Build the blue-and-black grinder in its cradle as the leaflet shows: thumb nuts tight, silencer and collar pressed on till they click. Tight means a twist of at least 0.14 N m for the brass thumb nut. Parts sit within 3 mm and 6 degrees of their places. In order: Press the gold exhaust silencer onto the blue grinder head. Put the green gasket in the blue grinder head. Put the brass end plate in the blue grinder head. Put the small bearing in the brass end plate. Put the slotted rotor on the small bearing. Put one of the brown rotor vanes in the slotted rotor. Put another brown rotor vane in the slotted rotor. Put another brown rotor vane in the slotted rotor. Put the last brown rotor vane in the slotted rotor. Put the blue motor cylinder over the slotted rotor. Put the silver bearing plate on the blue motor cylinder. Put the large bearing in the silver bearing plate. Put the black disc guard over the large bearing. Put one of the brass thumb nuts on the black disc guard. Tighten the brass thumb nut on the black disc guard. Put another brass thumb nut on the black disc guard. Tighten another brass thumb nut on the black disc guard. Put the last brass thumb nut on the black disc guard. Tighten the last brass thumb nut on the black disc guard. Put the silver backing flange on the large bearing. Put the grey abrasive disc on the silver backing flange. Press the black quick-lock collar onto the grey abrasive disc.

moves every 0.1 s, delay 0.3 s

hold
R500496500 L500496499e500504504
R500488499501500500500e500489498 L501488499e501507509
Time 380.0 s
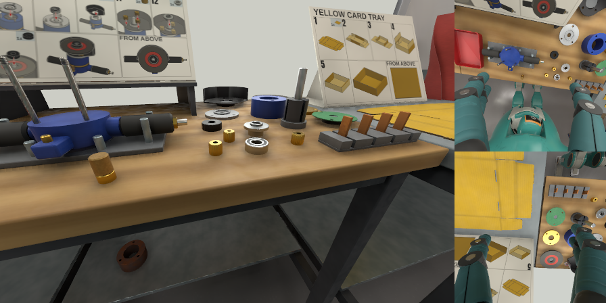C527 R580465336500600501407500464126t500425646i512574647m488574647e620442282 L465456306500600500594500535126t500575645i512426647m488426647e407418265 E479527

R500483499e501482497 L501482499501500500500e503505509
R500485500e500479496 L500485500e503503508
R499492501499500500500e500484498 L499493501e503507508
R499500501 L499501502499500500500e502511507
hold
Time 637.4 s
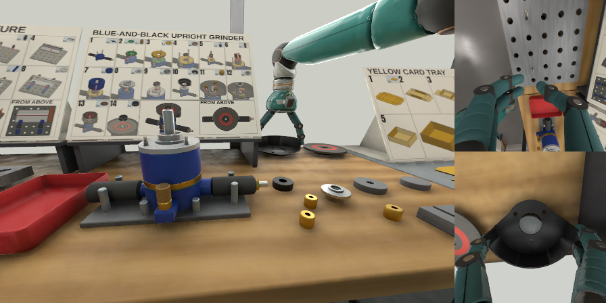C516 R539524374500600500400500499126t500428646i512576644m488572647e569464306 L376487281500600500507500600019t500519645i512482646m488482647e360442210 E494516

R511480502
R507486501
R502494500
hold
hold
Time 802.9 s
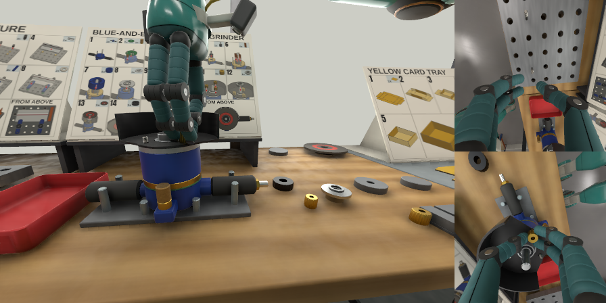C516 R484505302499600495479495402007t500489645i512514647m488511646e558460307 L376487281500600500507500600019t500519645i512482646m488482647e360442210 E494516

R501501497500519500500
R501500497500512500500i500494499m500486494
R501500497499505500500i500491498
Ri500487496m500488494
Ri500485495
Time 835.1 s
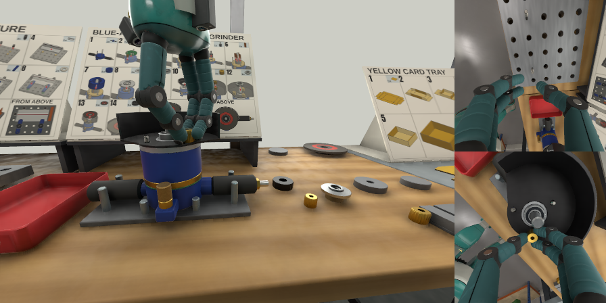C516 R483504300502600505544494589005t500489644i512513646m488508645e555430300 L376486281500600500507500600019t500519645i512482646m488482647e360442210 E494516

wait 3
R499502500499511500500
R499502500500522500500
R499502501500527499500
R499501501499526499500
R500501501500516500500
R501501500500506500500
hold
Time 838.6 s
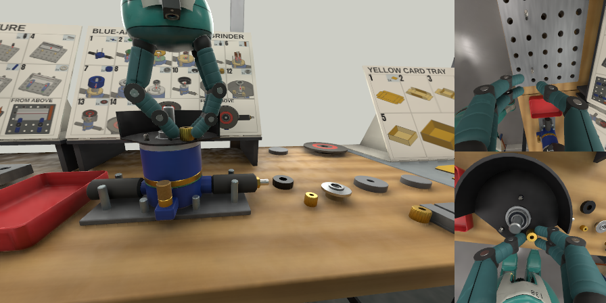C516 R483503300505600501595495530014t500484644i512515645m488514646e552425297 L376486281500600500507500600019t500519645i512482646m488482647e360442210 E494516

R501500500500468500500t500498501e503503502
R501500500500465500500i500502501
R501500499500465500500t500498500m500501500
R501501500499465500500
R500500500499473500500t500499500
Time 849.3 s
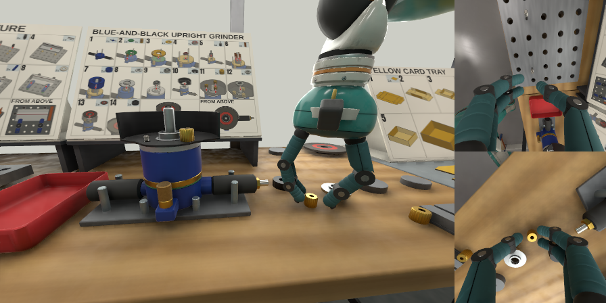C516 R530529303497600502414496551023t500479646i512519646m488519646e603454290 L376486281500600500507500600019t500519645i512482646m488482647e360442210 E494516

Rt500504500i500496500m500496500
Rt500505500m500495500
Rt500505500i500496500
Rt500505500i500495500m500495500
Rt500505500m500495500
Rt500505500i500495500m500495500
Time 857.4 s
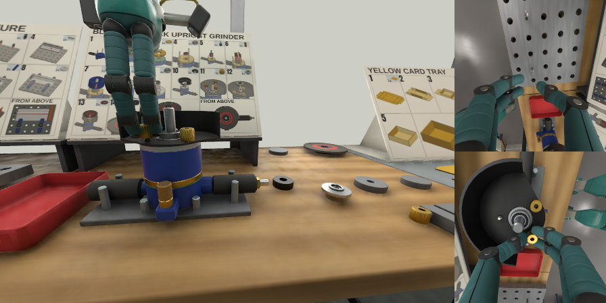C516 R471503301500600496519496402006t500488645i512510646m488512647e545452306 L376486281500600500507500600019t500519645i512482646m488482647e360442210 E494516

R501500499500501500500
hold
hold
Rt500511495i500494497m500489495
Rt500504499i500498500m500496499
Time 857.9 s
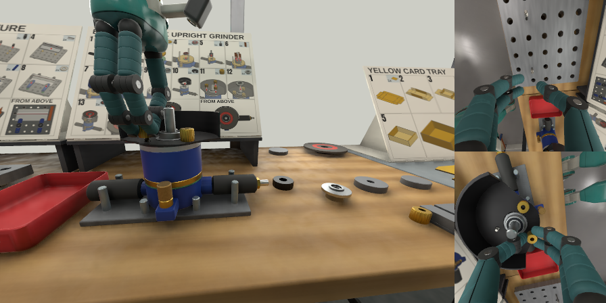C516 R472503301499600497489496401006t500488645i512510646m488512646e546452306 L376486281500600500507500600019t500519645i512482646m488482647e360442210 E494516

Rt500499500i500501500m500501500
Rt500498500i500502500m500502500
Rt500497500i500503500m500503500
Rt500497500i500503500
Rt500497500m500502500
Rt500497500
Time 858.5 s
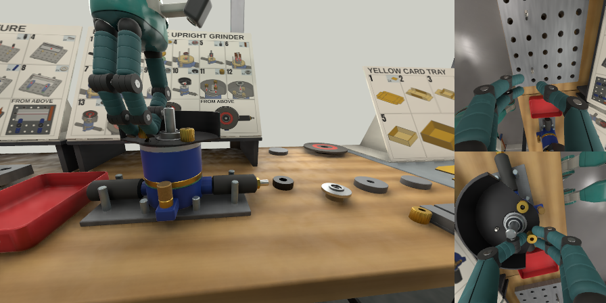C516 R472503301499600496488496401009t500486646i512511646m488514647e546452306 L376486281500600500507500600019t500519645i512482646m488482647e360442210 E494516

Rt500497500
hold
Rt500497501
Rt500497501
hold
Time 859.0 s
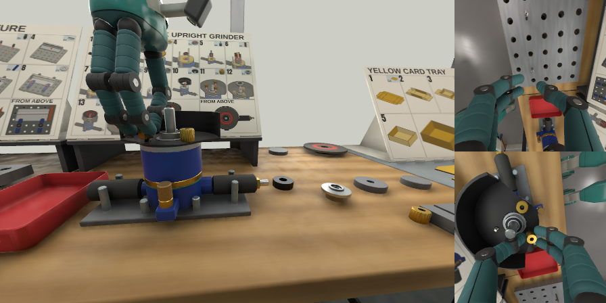C516 R472503300499600496489496401014t500485645i512514646m488516647e546452306 L376486281500600500507500600019t500519645i512482646m488482647e360442210 E494516

hold
R501494502502500499500
R501488503504500499500t500496502
R500491503
R500497501t500500501i500501500
Rt500502499i500502500
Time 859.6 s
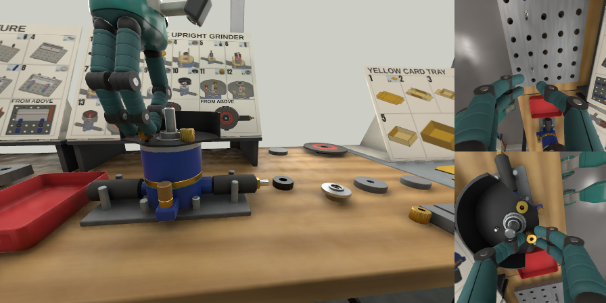C516 R472502301499600497489497401015t500484645i512514646m488516647e546451306 L376486281500600500507500600019t500519645i512482646m488482647e360442210 E494516

Rt500502499
R500500500500497500500t500506499i500497500m500495500
R499500500500484500500t500505499i500498500m500497499e497497499
R499500500500470500500t500512495i500492497m500491496
R499500500500463500500t500501500i500499500m500499500
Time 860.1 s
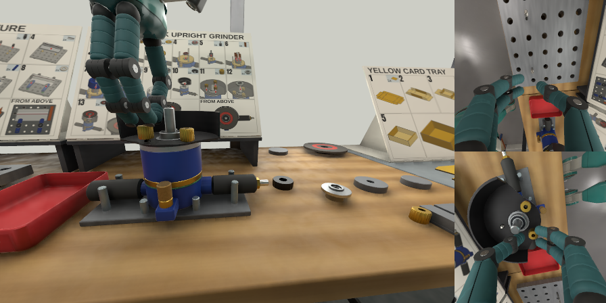C516 R472499301500600500489500401016t500483646i512516646m488516647e546449305 L376486281500600500507500600019t500519645i512482646m488482647e360442210 E494516

R499501500500462500500t500507497i500494498m500493498
R499500500500462500500t500497503i500501502m500501502
R499500500500462500500t500503500i500498500m500498500
R499500500500462501500t500509497i500493498m500494498e498501500
R499500500500465501500t500498501i500501501m500501501
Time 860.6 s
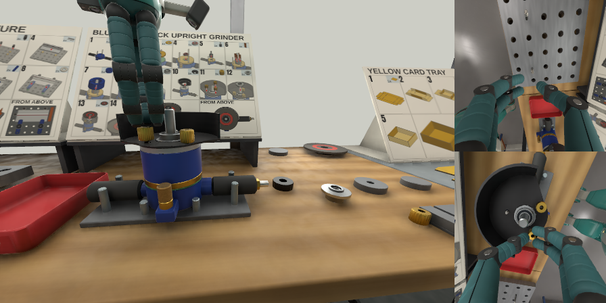C516 R471500301500600500546500411002t500491643i512510645m488509645e545451305 L376487281500600500507500600019t500519645i512482646m488482647e360442210 E494516

R500500500500478500500t500495502
Ri500504502
R500500500500499500500
hold
Rm500501500
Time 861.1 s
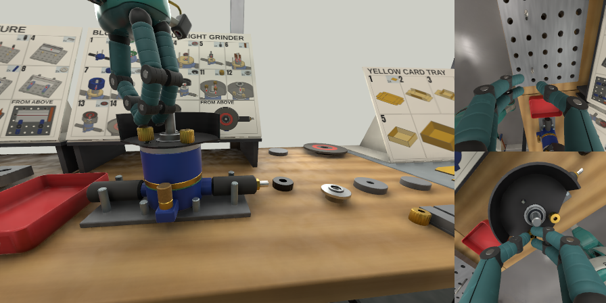C516 R471500301500600500586500449002t500490645i512510646m488509646e545453306 L376487281500600500507500600019t500519645i512482646m488482647e360442210 E494516

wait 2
R499504499
R498508498500503500500
R499508499500521500500
R500507501500541500500m500502502
R500507501500551500500e502496500
R501507501500552499500m500503503
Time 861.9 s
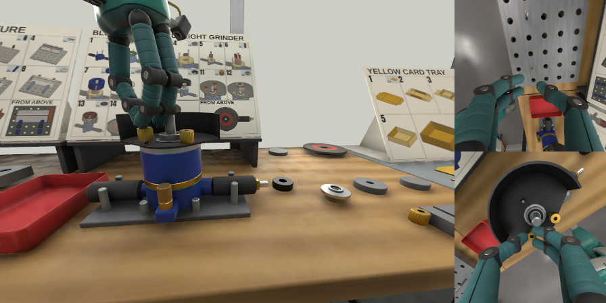C516 R471500301500600500585500448005t500488646i512511646m488510645e544453306 L376487281500600500507500600019t500519645i512482646m488482647e360442210 E494516

R501506501500552499500m500504504
R501506502501549499500
R501502502501531499500m500505504
R500499502500508499500m500505504
R499500501500481500500
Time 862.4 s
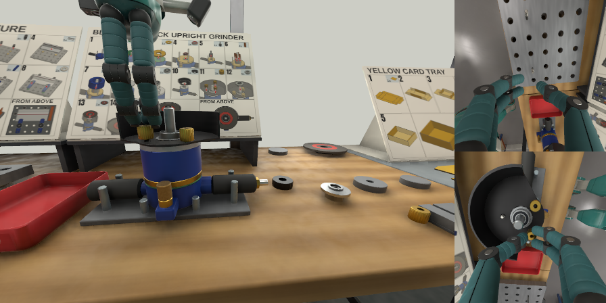C516 R471500301500600500515500401005t500488646i512511646m488509644e545451306 L376486281500600500507500600019t500519645i512482646m488482647e360442210 E494516

R498500500500460500500m500504503e498502500
R498501499500450500500m500504502
R498501499500448500500
R499502499500448500500m500504501
R499502499500452500500e497503500
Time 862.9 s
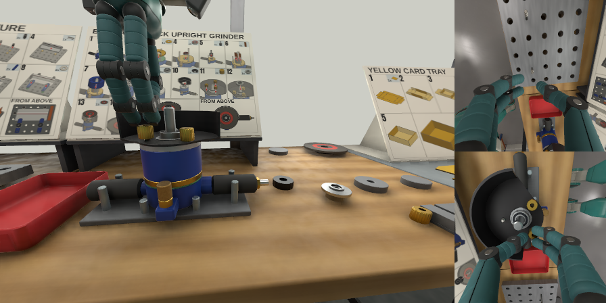C516 R471499301500600500509500400005t500488646i512511646m488510647e545450305 L376486281500600500507500600019t500519645i512482646m488482647e360442210 E494516

R500506499500470500500
R501509500500493500500m500505501
R501509501500520500500
R501508502500541500500m500507502
R502507502500550499500m500507503
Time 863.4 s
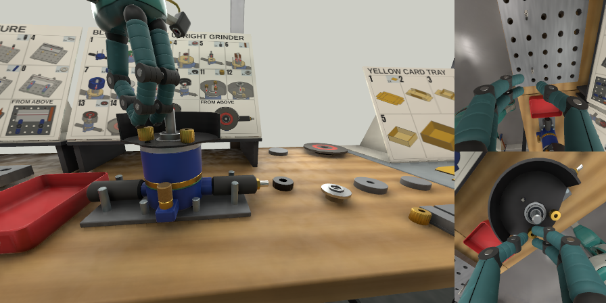C516 R470500301500600500585500448005t500488646i512511646m488510647e544453306 L376487281500600500507500600019t500519645i512482646m488482647e360442210 E494516

R502507502500552499500m500507504e503496500
R502507502501553499500m500507504e504495500
R503506501501550499500e503497500
R502503501500532499500m500507505e500495499
R501499502500509499500m500508505
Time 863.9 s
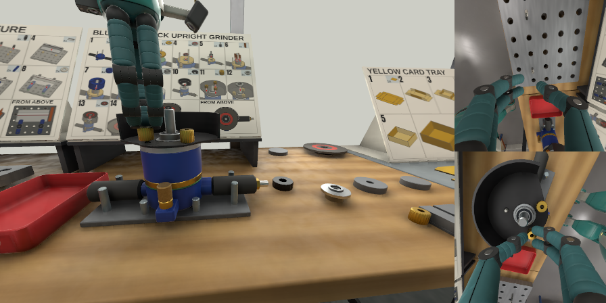C516 R471500301500600499543500410005t500488646i512511646m488510645e545452306 L376487281500600500507500600019t500519645i512482646m488482647e360442210 E494516

R500499501500481499500
R499501500500460500500
R498502499500451500500m500505502
R498500499500449500500m500497498
R498499499500448500500m500494497e497503500
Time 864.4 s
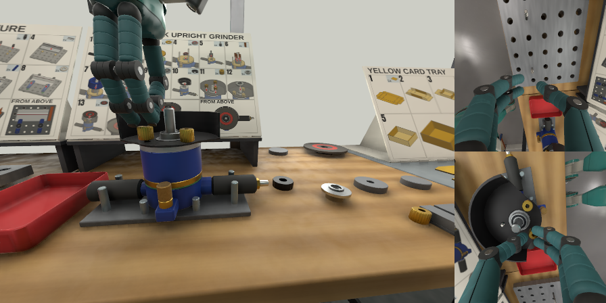C516 R472499301500600500494500400007t500488646i512511646m488513648e546450305 L376486281500600500507500600019t500519645i512482646m488482647e360442210 E494516

R498501499500452501500
R499505500500470501500
R500508500500492500500
R501505501501519500500
R501503502501541500500m500499500e502496500
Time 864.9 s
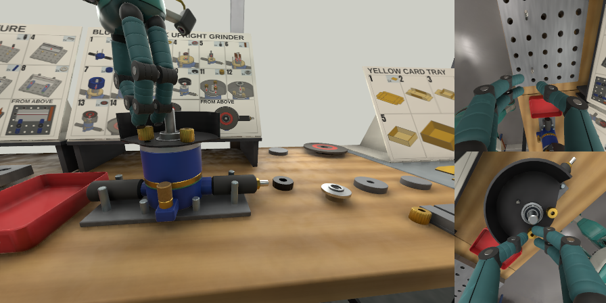C516 R471500301500600500581500441007t500488646i512511646m488513647e544453306 L376486281500600500507500600019t500519645i512482646m488482647e360442210 E494516

R502503502500551500500
R502502502500553499500
R502502501500553499500i500501500m500496499e502493499
R502501501500550500500
R502497501500532500500t500501499m500494498
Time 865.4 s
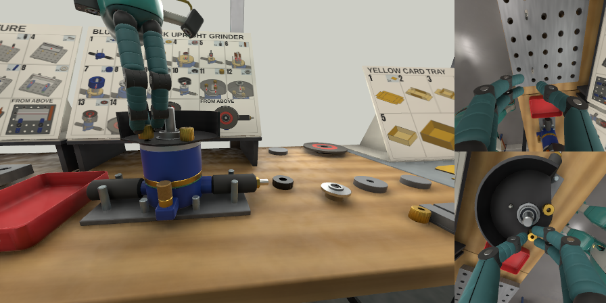C516 R471501301500600500552500415008t500487646i512510646m488514647e545453306 L376486281500600500507500600019t500519645i512482646m488482647e360442210 E494516

R501494501500509500500
R499495502500481500500m500493498
R499498501500460500500
R499499500500451500500m500494498e497502500
R499500500500449500500
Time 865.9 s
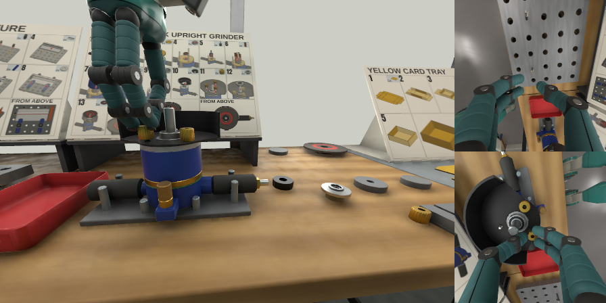C516 R472500301500600500490500401007t500488645i512511646m488513647e546450306 L376486281500600500507500600019t500519645i512482646m488482647e360442210 E494516

R499500500500448500500
R498501499500451500500m500502500
R499504499500470500500t500500501m500503501
R500508500500493501500m500504501
R501507500500520500500m500504502e502498500
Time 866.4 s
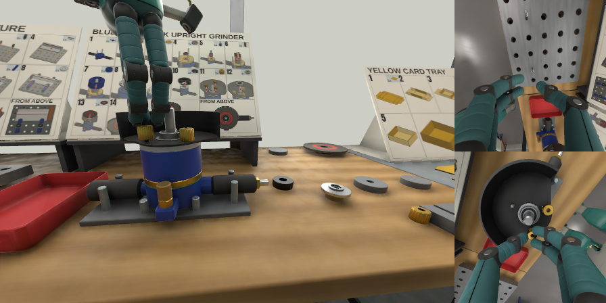C516 R471499301500600500570500428004t500488645i512511646m488507645e544453306 L376486281500600500507500600019t500519645i512482646m488482647e360442210 E494516

R501506501500541500500m500505503
R501506502500550500500m500506504
R501506502500553499500m500507504
R502506501500554499500m500507505e502496500
R502505501500550499500m500507505e501493499
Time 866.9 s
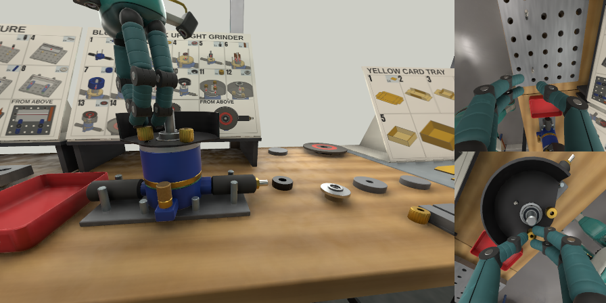C516 R471500301500600500567500426004t500488646i512511646m488507644e544453306 L376486281500600500507500600019t500519645i512482646m488482647e360442210 E494516

R501502501500531499500m500508505e501494499
R500499501500508499500m500508505
R499500500500482500500m500508504
R498500499500460500500
R498501499500450500500
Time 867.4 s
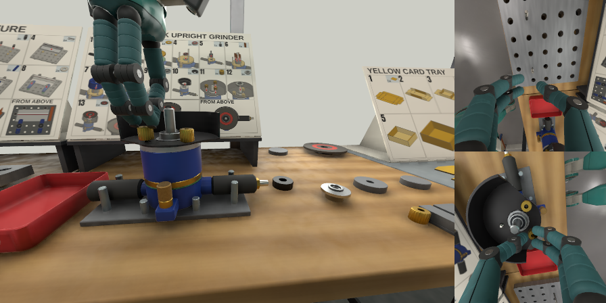C516 R472500301499600500490500401005t500488646i512511646m488510646e546450306 L376486281500600500507500600019t500519645i512482646m488482647e360442210 E494516

R499501499500449500500
R499502499500449500500m500505501e496503500
R498501499500452500500m500498498
R499500499500470500500m500495497
R500500499500489500500
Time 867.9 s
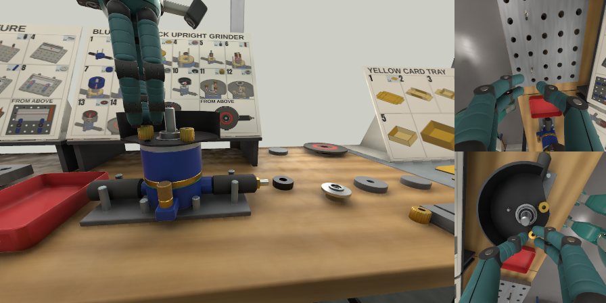C516 R471499301500600500554500416008t500488646i512511646m488515649e544453306 L376486281500600500507500600019t500519645i512482646m488482647e360442210 E494516

Rm500497499
hold
R500501500
R500504500
R500508500500504500500
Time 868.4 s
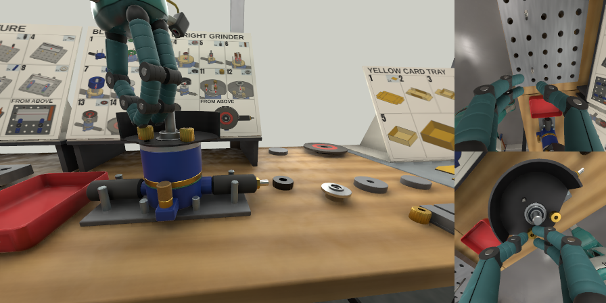C516 R471499301500600500586500450007t500488646i512511646m488512647e544454306 L376486281500600500507500600019t500519645i512482646m488482647e360442210 E494516

R500506501500522500500
R501503502500541500500
R502503502500550500500m500498499e504495500
R503503501501552499500t500500499
R503502501500552499500
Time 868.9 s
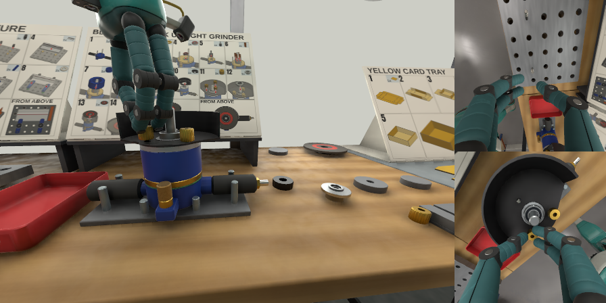C516 R471501301500600500573500432007t500488646i512511646m488513647e544455306 L376486281500600500507500600019t500519645i512482646m488482647e360442210 E494516

R502501501500548500500m500496499
R502498501500531500500m500495499
R501494501500508500500t500502499i500499500m500496499
R499495502500481500500t500505498i500496499m500495498e499496499
R498498501500460500500t500500501i500500501m500498499e498501500
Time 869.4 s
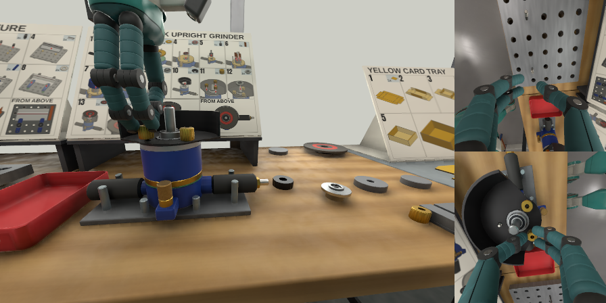C516 R472501301500600500492500400008t500487645i512511646m488514647e545452306 L376486281500600500507500600019t500519645i512482646m488482647e360442210 E494516

R499499500500451500500t500499501i500501500
R499500499500448500500m500499500
R498500499501448500500i500501500e498504500
R498502499500452500500m500500501
R499504499500470500500
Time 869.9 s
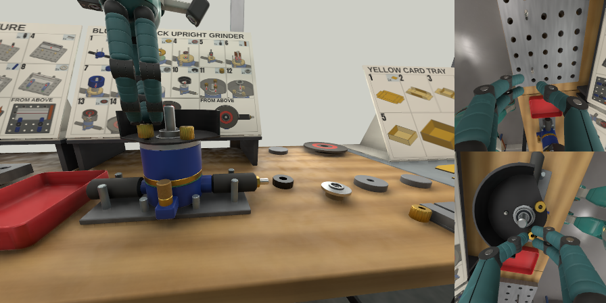C516 R471499301500600499537499407004t500489645i512510647m488510646e545452306 L376486281500600500507500600019t500519645i512482646m488482647e360442210 E494516

R500508500500493500500m500501500
R500508501500520500500
R500507502500541500500m500502502e503498500
R501507502500551500500m500503503e504495500
R502506502501553500500
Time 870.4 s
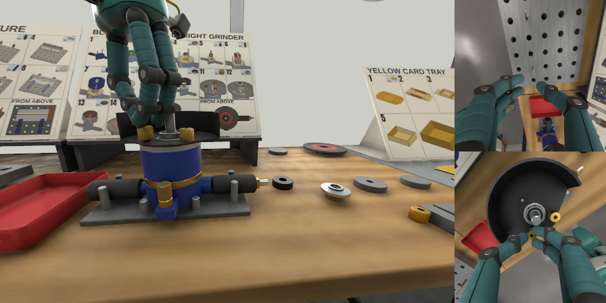C516 R471500301500600500583500445005t500488645i512511647m488509645e544455306 L376486281500600500507500600019t500519645i512482646m488482647e360442210 E494516

R502507502500553499500m500503504
R502506502500549499500m500504504
R502503502500532499500
R501500502501509499500
R500500502501482499500m500504503
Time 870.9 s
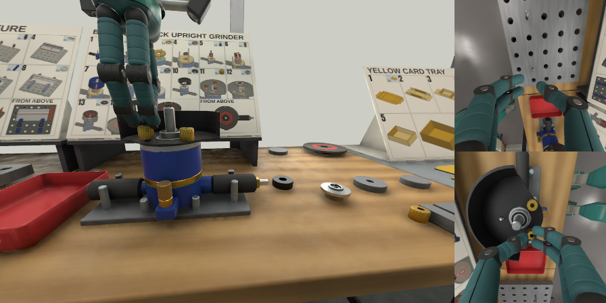C516 R471500301499600499506499400005t500488645i512511647m488509645e545452306 L376486281500600500507500600019t500519645i512482646m488482647e360442210 E494516

R499501501500460500500e498502500
R498501500500451500500
R498501499500449500500
R498501498500448500500
R499502499500452500500m500504501e498502500
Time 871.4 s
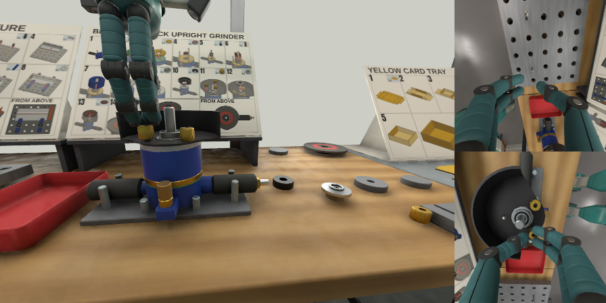C516 R471499302500600500528500404006t500488645i512511647m488511648e545452306 L376486281500600500507500600019t500519645i512482646m488482647e360442210 E494516

R500505499500470500500
R501509500500493500500
R501509501500520500500
R501508502500541500500m500507502
R502507502500550499500m500507503
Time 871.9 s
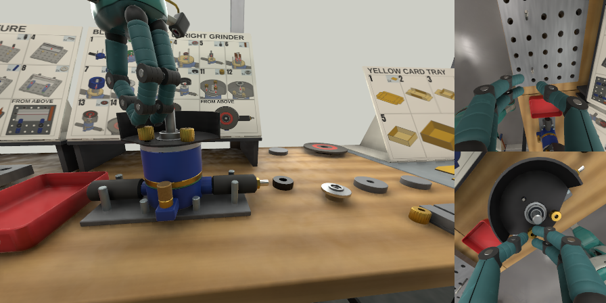C516 R471500301500600500586500449005t500488645i512511647m488509646e544454306 L376486281500600500507500600019t500519645i512482646m488482647e360442210 E494516

R502507502500553499500m500507503
R502507502501553499500m500507504e504496500
R503506501501550499500m500507504e503495500
R502503501500532499500m500507505e501494499
R501499502500509499500m500508505
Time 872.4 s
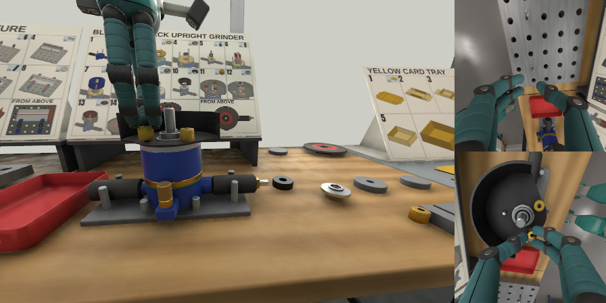C516 R471500301499600500525500403005t500488645i512511647m488510645e545454306 L376486281500600500507500600019t500519645i512482646m488482647e360442210 E494516

R500499502500482500500
R499501500500460500500
R498501499500450500500m500505502
R498501498500448500500
R498501498500448500500m500500499e496502500
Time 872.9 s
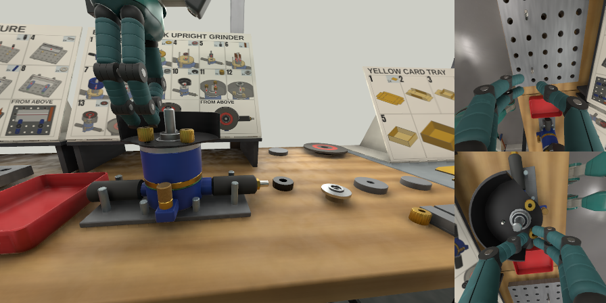C516 R472500302499600500509500400007t500488645i512511647m488513648e545452306 L376487281500600500507500600019t500519645i512482646m488482647e360442210 E494516

R499501499501452500500m500495498
R499504500500470500500m500495497
R500507500500493500500m500496498
R501506501500520500500m500498499
R501503501500541500500m500498500
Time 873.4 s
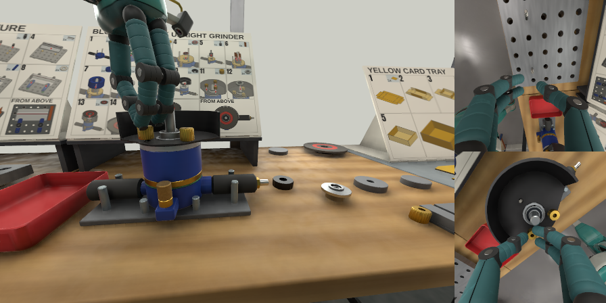C516 R471500301500600500581500442008t500488645i512511647m488515648e544454306 L376486281500600500507500600019t500519645i512482646m488482647e360442210 E494516

R502503502500551500500
R502502502500553500500e504495500
R502502501500553500500m500496499
R502501501500549499500m500495498
R502497501500531499500m500494498
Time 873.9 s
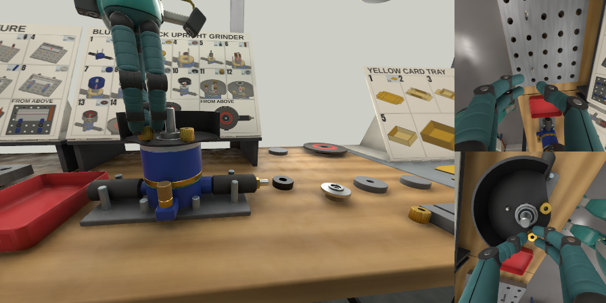C516 R471501301500600500543500410008t500488646i512511647m488514648e544455306 L376486281500600500507500600019t500519645i512482646m488482647e360442210 E494516

R501494501500508500500m500493498
R500495501500482500500m500493498
R499498501500460500500e499501500
R499500501500450500500m500494498
R499500500500449500500m500495498
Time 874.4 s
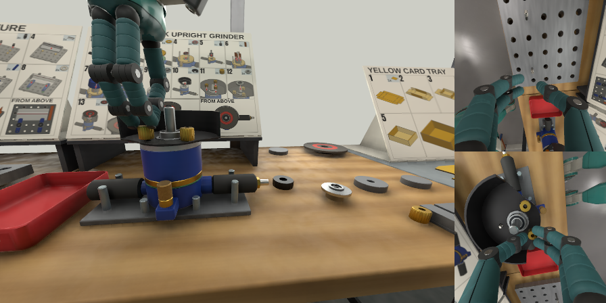C516 R472500301500600500494500400007t500488646i512511647m488512647e545453306 L376486281500600500507500600019t500519645i512482646m488482647e360442210 E494516

R499500499500449500500m500499499e497504500
R498500499500452501500m500503501
R498500499500470501500
R499501500500489500500m500503501
R500500500
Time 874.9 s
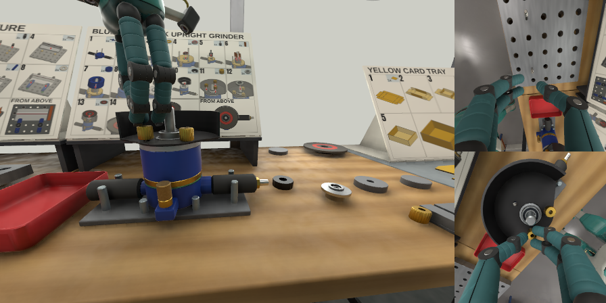C516 R471499301500600500576500435004t500488646i512511647m488507645e544455306 L376486281500600500507500600019t500519645i512482646m488482647e360442210 E494516

hold
hold
R500504500
R500508500500504500500
R501508501500522500500
R501507502500541500500e502497500
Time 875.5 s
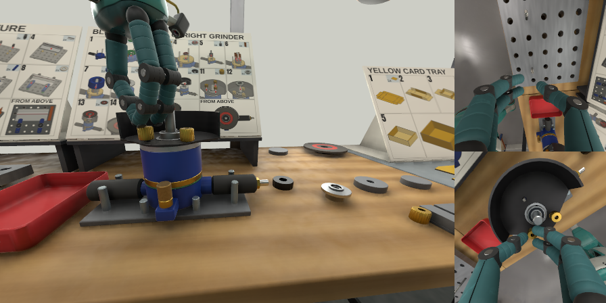C516 R471500301500600500586500450006t500488646i512511647m488510646e543456306 L376486281500600500507500600019t500519645i512482646m488482647e360442210 E494516

R501507502500550499500m500502503
R501507502500552499500m500503503
R502506502501552499500
R502506502501549499500m500504504
R502503502500531499500
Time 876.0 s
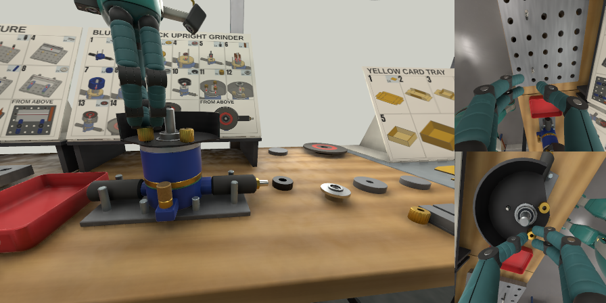C516 R471500301500600500551500414005t500488646i512511647m488509644e544455306 L376486281500600500507500600019t500519645i512482646m488482647e360442210 E494516

R501499502500508500500m500504504
R500500502500481500500e500498500
R499501500501460500500m500503502
R499501499501450500500
R498501499500448500500
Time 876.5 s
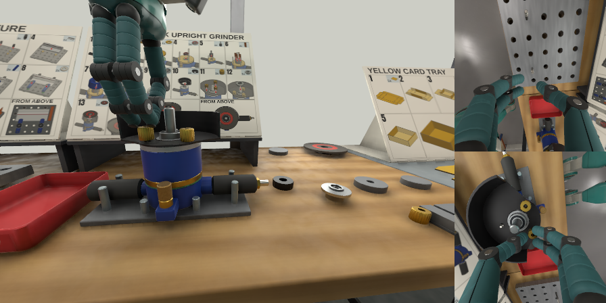C516 R472499301499600500494500400006t500488646i512511647m488511648e545453306 L376486281500600500507500600019t500519645i512482646m488482647e360442210 E494516

R498501499500448499500m500504501e497504500
R499502499500452500500
R499506499500469500500m500504500
R500509500500492500500
R501509501500520500500
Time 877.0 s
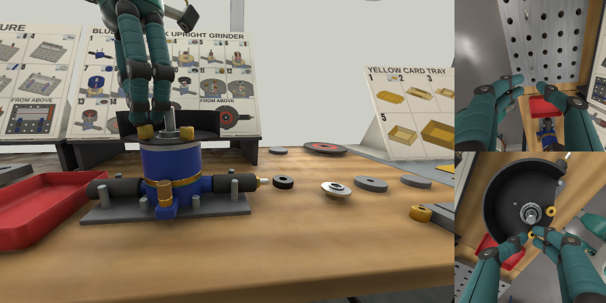C516 R471499301500600500569500428006t500488646i512511647m488511648e544455306 L376486281500600500507500600019t500519645i512482646m488482647e360442210 E494516

R502508502500541499500e503498500
R502507502500551499500m500505503e503497500
R501507502501553499500e503498500
R502507502501553499500m500505504e503498500
R502506502500549499500e503497500
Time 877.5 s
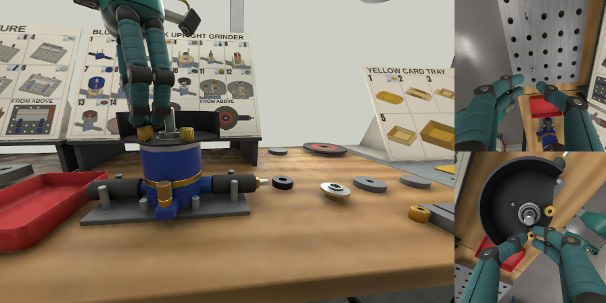C516 R471500301500600500560500420006t500488646i512511647m488510645e544456306 L376486281500600500507500600019t500519645i512482646m488482647e360442210 E494516

R502503502500531500500m500506505
R501500502500509500500
R500500501500482499500
R499501500501460499500
R498501499501451500500
